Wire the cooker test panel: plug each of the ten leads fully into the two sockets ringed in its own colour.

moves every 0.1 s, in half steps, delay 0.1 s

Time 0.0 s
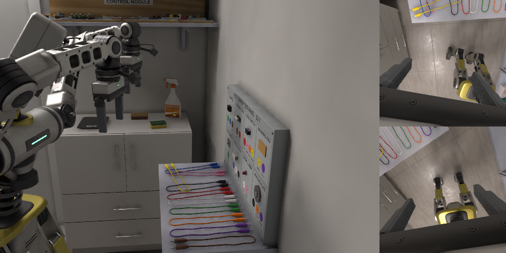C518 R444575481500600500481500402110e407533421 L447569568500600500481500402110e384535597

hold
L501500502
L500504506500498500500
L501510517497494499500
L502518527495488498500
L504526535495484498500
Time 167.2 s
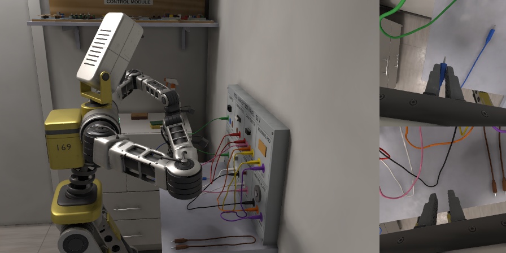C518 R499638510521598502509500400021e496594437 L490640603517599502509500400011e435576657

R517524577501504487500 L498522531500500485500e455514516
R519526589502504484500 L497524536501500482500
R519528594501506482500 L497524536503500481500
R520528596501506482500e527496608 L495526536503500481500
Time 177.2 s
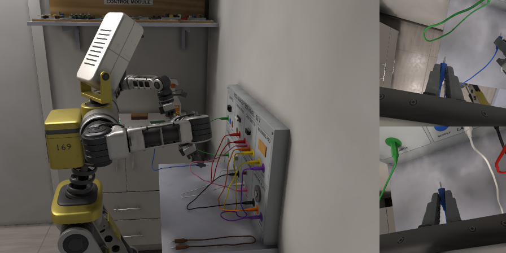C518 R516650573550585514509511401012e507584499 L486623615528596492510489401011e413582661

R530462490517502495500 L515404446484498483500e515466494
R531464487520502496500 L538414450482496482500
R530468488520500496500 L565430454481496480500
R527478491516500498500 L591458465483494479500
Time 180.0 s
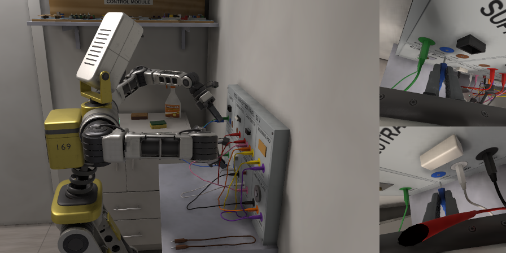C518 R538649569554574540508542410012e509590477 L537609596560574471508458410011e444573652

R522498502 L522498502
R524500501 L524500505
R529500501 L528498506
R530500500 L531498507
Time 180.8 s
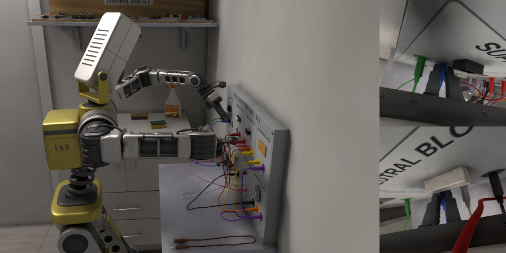C518 R544648570552576540508542410012e509590478 L542609596557576470508458410011e450572648

R528500499 L529498508
R519500499 L520498507
R510500498 L511498506
R503500497 L504498505
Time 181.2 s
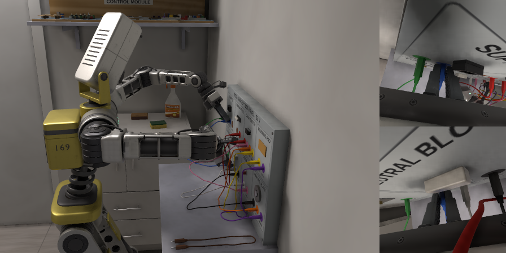C518 R544648570552575540509542410012e509590478 L543609596558576470508458410011e449572649

R501500497 L502498506
hold
hold
hold
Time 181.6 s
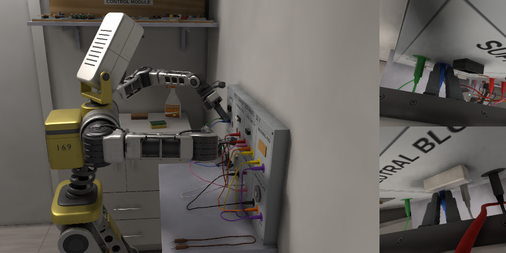C518 R544649570553574540509542410012e510590478 L543609596559575470508457410011e448573650

L500500500500500500500
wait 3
R501500497500502500510 L498500501500500500510
R501500497500502500509 L498500501500500500509
hold
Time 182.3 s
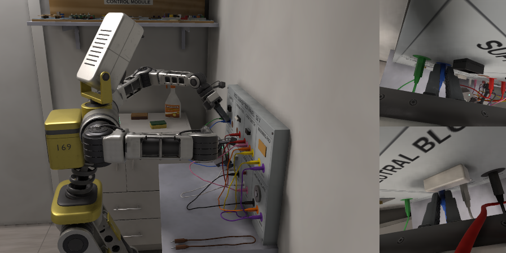C518 R544649570554574540509543410014e509590478 L543609596559574470508457410013e448573650

hold
R490494496 L493492503500498500500
R469478487 L472476511501498497500
R444466480497498503500 L454464514
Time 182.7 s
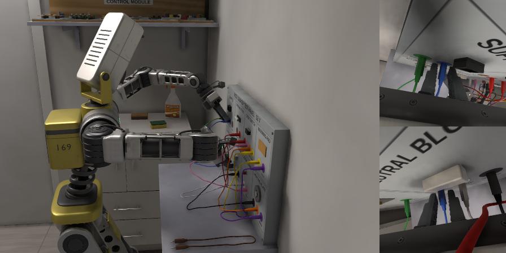C518 R544648569554574540508542410021e509590477 L542609596560575470508457410020e447573650

R416468480494494511500 L446464511504500500500
R398482483491492519500 L450476505509500501500
R388494485486492525500 L456486499512500502500
R383498489485490528500 L460490497512500502500
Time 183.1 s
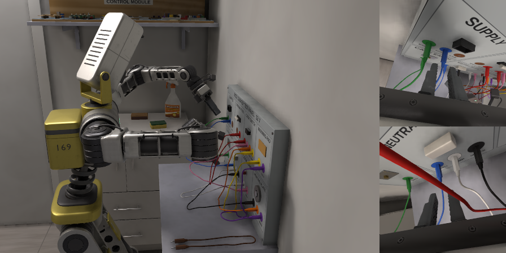C518 R527642565547580539508539408021e509585473 L531602599561575473508461408020e439571654

R381500490486488529500 L462492498512500502500
R384500487486492529486 L464492497510500503500e484486502
R396496478486504525500 L464492495510500504500
R418490469488518518500e498478520 L465494495510500504500
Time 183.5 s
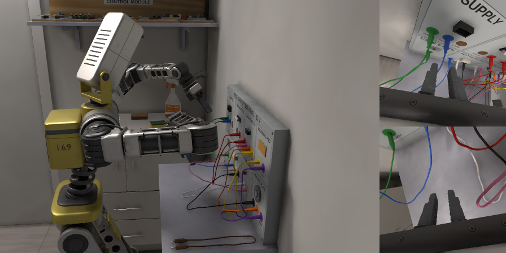C518 R502642562527591532507531405012e509582476 L523600598560578480509468406020e435569655

R459484458492536507500 L472498496507502506500
R491480452493550499500 L480500498505502507500
R503480449493554494500 L481500497505502507500
R504480451493554494500 L481500497506502508500
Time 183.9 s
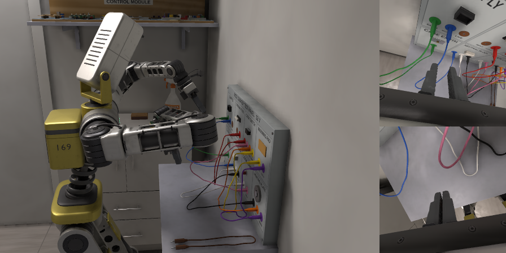C518 R491638553527594520481525405003e508577479 L516599597556581484509474404020e434567655

R503480449492556497500 L482500499504502509500
R505478448492556497500 L482500499503502507500
R503480449492554497500 L482500499503502507500
R503480449490554497500 L481500497503502507500
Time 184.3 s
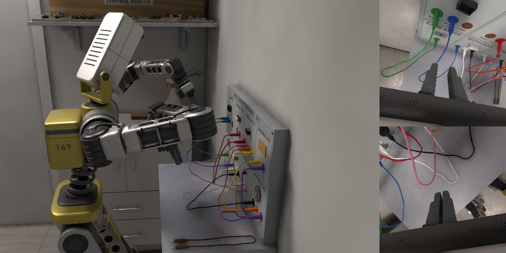C518 R492634542535594502445522419003e507572479 L512599597551585486509478403020e434566654

R505480448491556499500e493476492 L481500497505502507500
R505478448491556499500e487456488 L481500497505502507500
R504478446490554502500e484456483 L481500497506500508500
R505478448490554502500e485462478 L481500497504500509500
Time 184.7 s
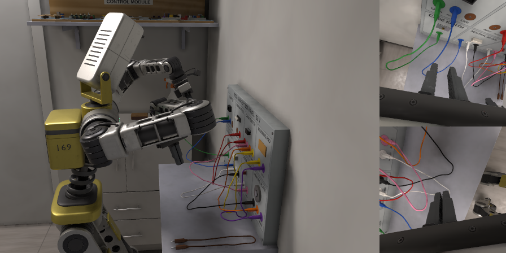C518 R493629531532593481417518447003e506566477 L508599596547588488509482402020e433565654

R505480448492556501500e481460475 L481500497503502507500
R504480446492556501500e483468470 L482498499505502507500
R504478446491554504500e486476465 L480500499505502507500
R504478446492554506500e480472463 L481502497504500509500
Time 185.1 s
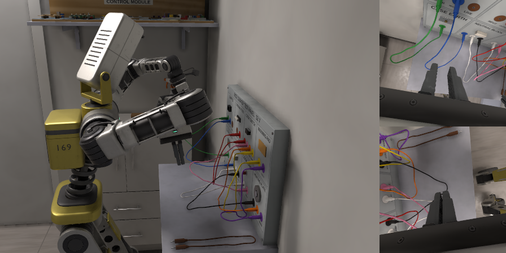C518 R494624519519591464402515485003e502558471 L504599596541591490509485401020e434564653

R504478446493554505500e481478458 L482500499504500509500
R504480446494554507500e485492452 L480500499505500507500
R504480446494554507500e486500450 L481500497505502507500
R504478446494554507500e476486452 L481500497504502509500
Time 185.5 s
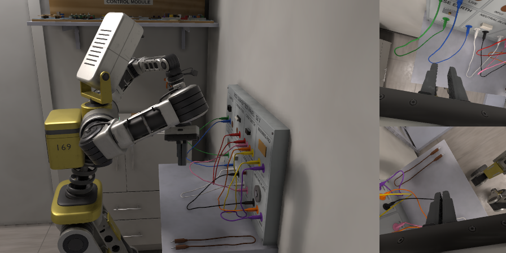C518 R494620507498590456404510525003e498554461 L500599595536593493509489401020e434562653

R504478446494554507500e471484449 L481500497504500509500
R503478445497554508500e473498444 L480500498505500507500
R505480444497556510500e474510437 L481500497503500507500
R502480443497556510500 L481500497504500509500
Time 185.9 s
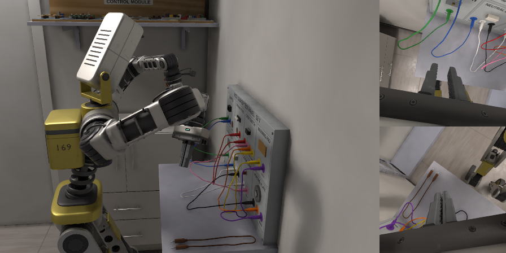C518 R495615495474587458422507562003e493553449 L496599595530595496509493401020e434561652

R502478443499554507500 L482500499506500508500
R502478443499554507500 L481498497505500507500
R502480441499554509500 L481500497503500507500
R501492445501550508500 L482512499503500507500
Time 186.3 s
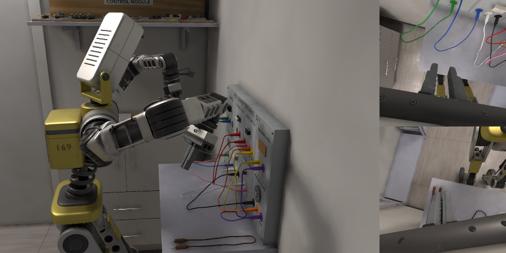C518 R496610483454585474454503589003e486557435 L492599594525597499510497401020e435559651

R502520452502542506500 L484536498503500507500e500502500
R500552463500532506500 L489564500502500506500e502514506
R501582482500516504500 L496588500e506526510
R501602497 L500602500
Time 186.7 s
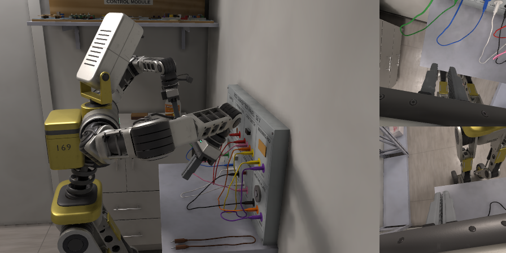C518 R496614472443582492486500599003e479565424 L488606594520598501510499400020e436561651

R501608502 L500606500
R500610500e516548498 L500594500
R500608500e517552499 L500570500
R500602500501500497517e516550502 L500542500
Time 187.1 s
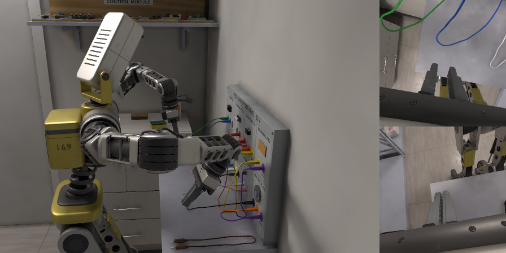C518 R496638472442581492487500599003e482573423 L488628594519598501510499400020e438569653

R502584499e516542507 L500518500
R500560500e510538504
R500528500
R500508500
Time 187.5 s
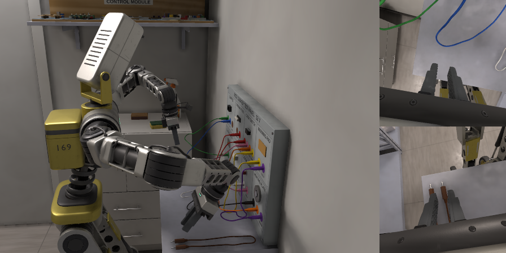C518 R496656472443582492487500599020e486583424 L488634594520598501510499400020e439571654

L500500500
hold
hold
R500498500
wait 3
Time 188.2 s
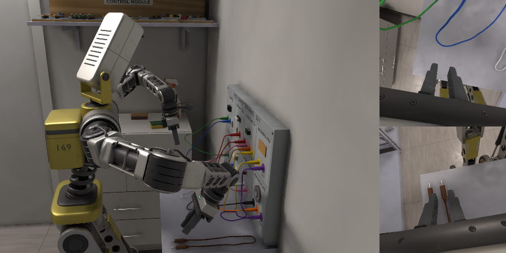C518 R496657472443582493487500599020e485584424 L488634594520598501510499400020e439571654

hold
hold
L502500499
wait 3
R488522498
R480542498
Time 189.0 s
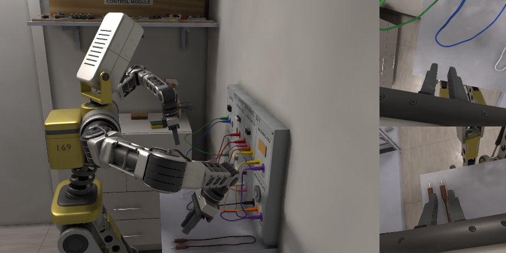C518 R496657472443582493487500599020e485584424 L488634593520598501510499400020e440571653

R480546498
R486538497500498500500
R493522499
R498508501500500500480
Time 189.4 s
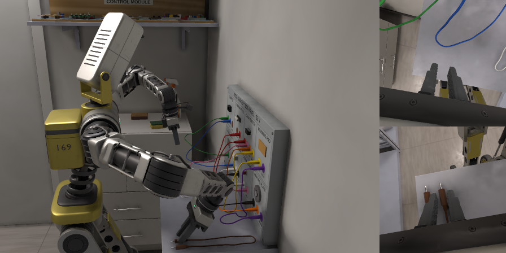C518 R492666471443582492486500599020e486587424 L488634593520598501510499400020e440571653

hold
hold
hold
R502496499
R506472500
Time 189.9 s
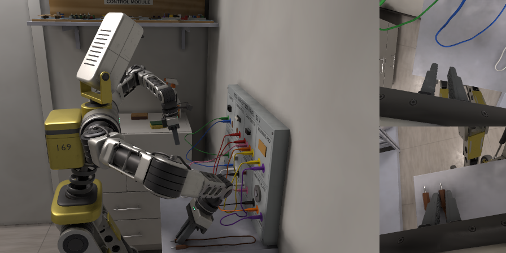C518 R492667471443582492486500599012e486587424 L488634594520598501510499400020e440571653

R512440502
R507414501500498500500
R498398501499492503500
R490398502500474504500
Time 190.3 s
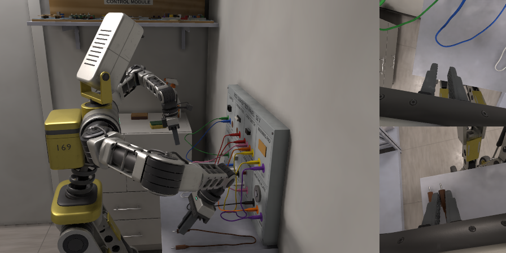C518 R494655471444582492486500599012e484584422 L488634594520598501510499400020e440571653

R487406505498456505500 L498500501
R490418508496448506500 L499500503
R496428512497444508500
R502434516497444508500e531444550
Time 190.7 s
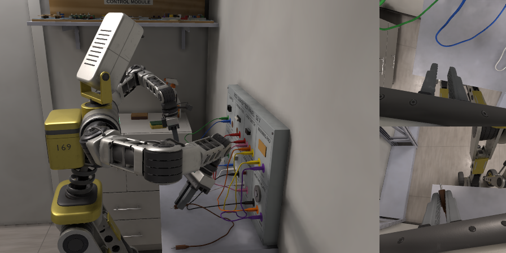C518 R492635472446580475459501591012e485577425 L488634594520598501510499400020e439571654

R509436518496444506500e524420559
R517436521495444504500e518414564 L498500501
R522438523495446504500e509420565
R527438524495446504500e499422567
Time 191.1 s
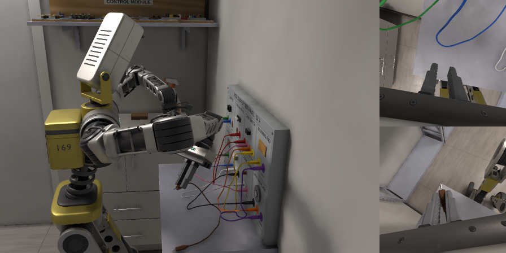C518 R493620476458577452424500565012e491562437 L488634594520598501510499400020e439571654

R530434526495444504500e487418568
R535430527494444502500e475416566
R538428525494444500500e462420561 L499500503
R541424522494444500500e457434548
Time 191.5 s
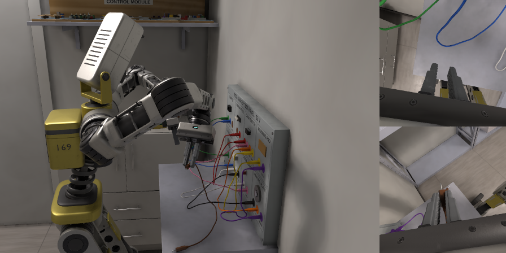C518 R500606482480574436404500529012e488545452 L488634594520598501510499400020e439571654

R543422519494444500500e454446536
R544420517494444500500e462460518
R545420516493444499500e471476503
R545420514493444499500e477486490
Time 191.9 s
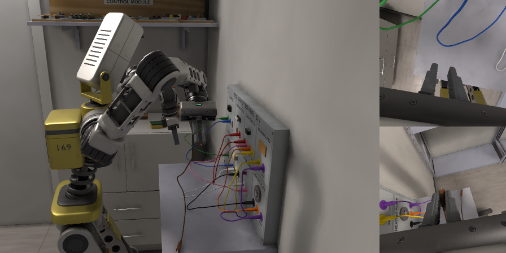C518 R509588486509571430401500487012e479532460 L488634594520598501510499400020e439571654

R543420510493444499500e475490480
R537422506492444497500
R534424503494444496500
R529424503494444496500 L501498497
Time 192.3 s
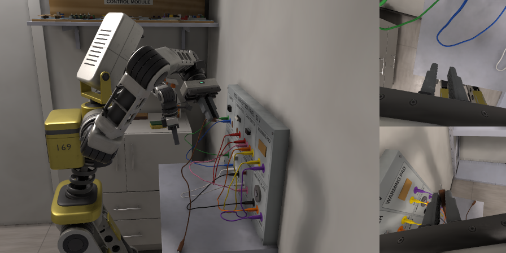C518 R519571489539567437415500447012e473530456 L488634594520598501510499400020e439571654

R524422501494444496500
R517422499496444495500
R514420498496444495500
R513418499496444495500
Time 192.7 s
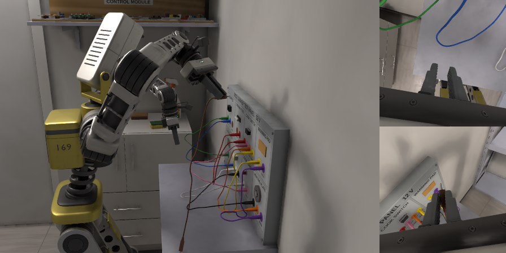C518 R524554489564563457444500417012e468532445 L488634594520598501510499400020e439571654

R509418501498444494500 L502502499
R507416501498446494500
R507418506497448493500e508524477
R505432533500456494500
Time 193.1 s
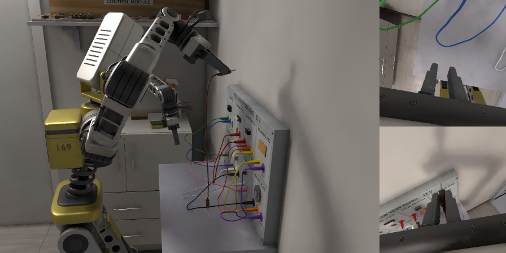C518 R526535489579560487483500401012e464536436 L488634594520598501510499400020e439571654

R503452561498466496500 L502500499
R498474590499482498500
R494492602
R496500606
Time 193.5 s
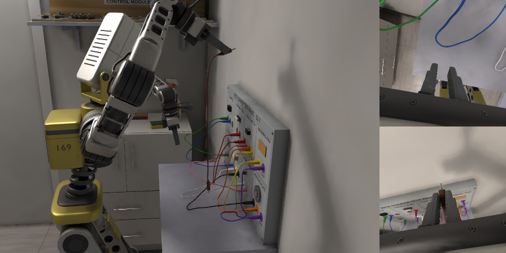C518 R526524501581558507509500400012e468535441 L489634593520598501510499400020e440571653

R496500606e507464579
R496500606e503468581
R495500604e503474585
R495500604
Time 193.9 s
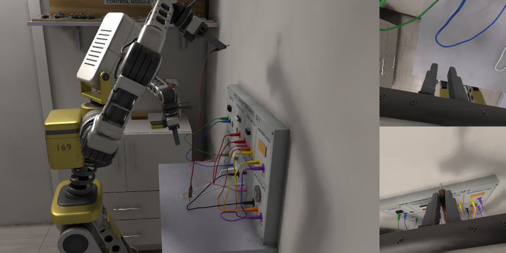C518 R525524524581558507508500400012e470527458 L489634594520598501510499400020e440571653

R496500606
R496500606499498498500
R496504601
R501522588
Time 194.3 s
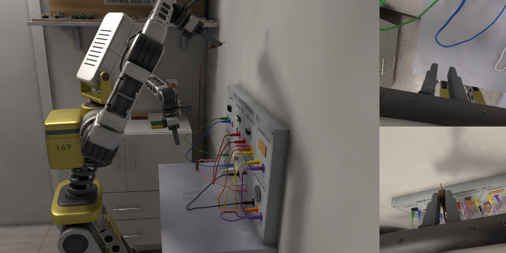C518 R524524547581558507509500400012e470524479 L489634594520598501510499400020e440571653

R507544571
R510562546501500502500
R506568526502500504500
R502570510500500506500
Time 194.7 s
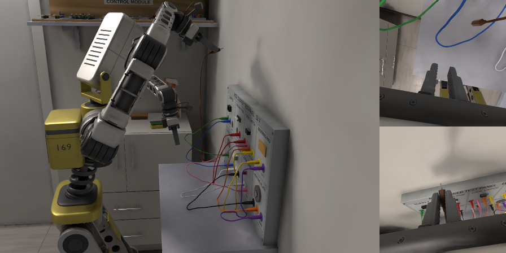C518 R525533563581558507509500400012e471526492 L489634594520598501510499400020e440571653

R494570502499500509500e514506488
R474572495499500513500
R451568492498500516500
R438566491499500518500
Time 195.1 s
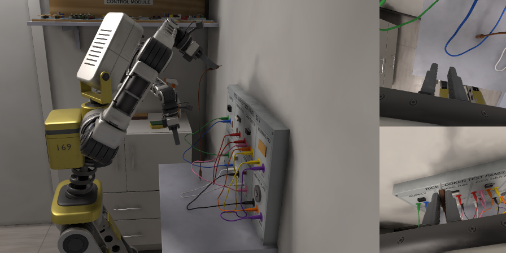C518 R523548564578563507509500400012e475528490 L489634594520598501510499400020e440571653

R435566488499500518500
R436572487499500518500
R443580487497500519500
R456590483497500519500e515510489
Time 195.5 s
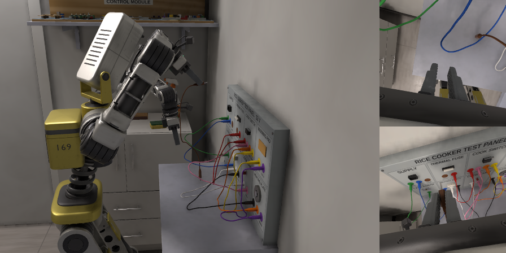C518 R509563562569572506509500400012e476528487 L488634594520598501510499400020e440571653

R468598479499500518500
R479604474500500515500
R487606473500500515500
R489606472498500516500
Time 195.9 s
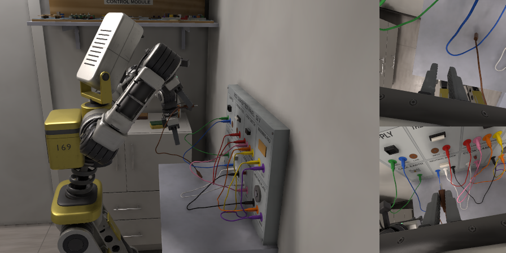C518 R502584557560580505509500400012e481532484 L488634594520598501510499400020e440571653

R489606468498502516500e533530491
R489604461497502519500e532530483
R490600454498500522500e537538474
R491596445497500525500e540546460
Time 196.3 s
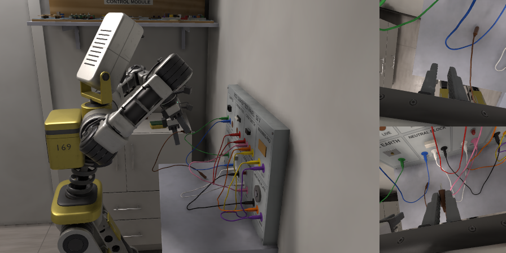C518 R499608550549587504508500400012e489538482 L488634594520598501510499400020e440571653

R489594437498500527500e538550450 L500500500
R492588432497500529500e533554439
R491582430497500529500e527554433
R492568438498500527500e519550440
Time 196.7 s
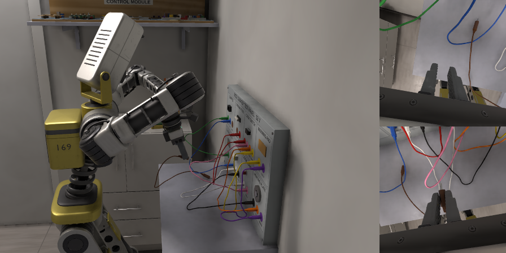C518 R497629537531595502508500400012e497549471 L488634594520598501510499400020e439571653

R494552453499498520500e511540452
R496528474498498512500
R499510492
hold
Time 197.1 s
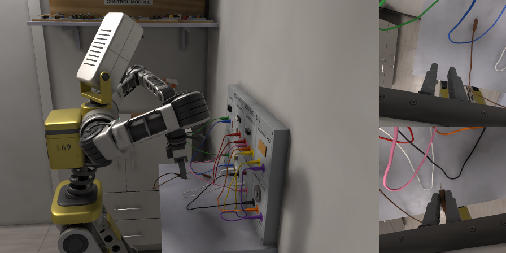C518 R496640527516599502509500400012e500558461 L489634594520598501510499400020e439571653

hold
R500498500
hold
R500498500
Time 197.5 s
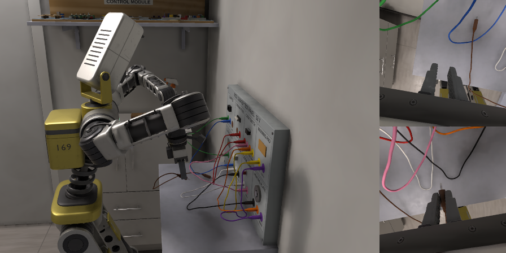C518 R496640527516599501509500400012e500558461 L488634594520598501510499400020e439571653

R502498499
R502498499
hold
hold
L518504482501502497486
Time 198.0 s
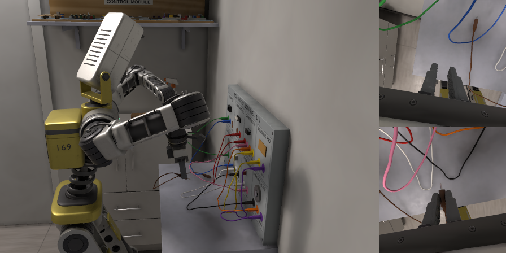C518 R496640527516599501509500400012e500558461 L488634594520598501510499400020e439571653

L539508463502504495500
L556512447501504493500e569486457
L566518439501504491500e576490447
L572530444501506491500e572504449
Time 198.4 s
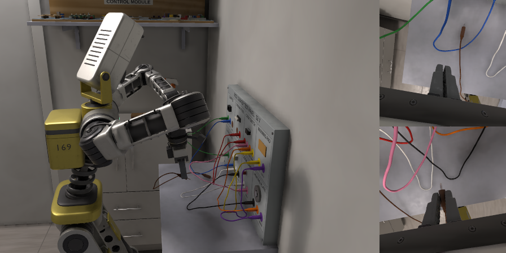C518 R496640527516599501509500400012e500558461 L498636585524597502507500400003e449569648

L572544455499506492500e563520453
L569558474499504492500e549530462
L564566487500502494517e540536471
L550562497500500496500
